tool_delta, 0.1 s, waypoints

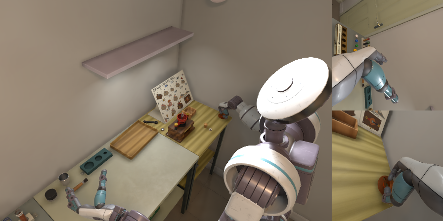R 529 1189 1425, 13 99 4, -29 0 96, 14, tips 25 33 134, 26 80 136, 8 54 83. L -266 750 476, -40 -11 91, 87 -36 34, 119, tips 21 14 152, 30 -130 154, 6 -130 154. Base. Camera 2001, 3 63 78, 100 -4 0

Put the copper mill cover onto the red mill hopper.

R510497477492500491486t500508497i501491496m500501496 L501500500500500500500 B500500499
